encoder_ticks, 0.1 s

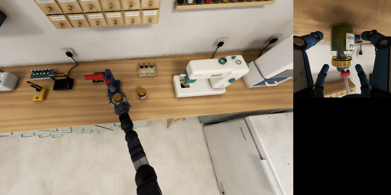R joints -13 13 65 0 -19 -45, 566 126 984, 84 19 -51, 20 77 61, 112, tips 0 -64 146, 65 0 147, 0 64 147, -64 0 147. Torso joints 674. Base. Head -13 68. Camera 255 -13 1738, 36 -9 -93, -23 -97 0
1903,2196,2793,2051,1832,1533,112,0,-64,146,65,0,147,0,64,147,-64,0,147,674,0,0,2048,1895,2827

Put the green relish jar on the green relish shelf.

1903,2239,2697,2051,1898,1534,104,0,-59,147,60,0,147,0,59,147,-59,0,147,674,0,0,2048,1895,2827
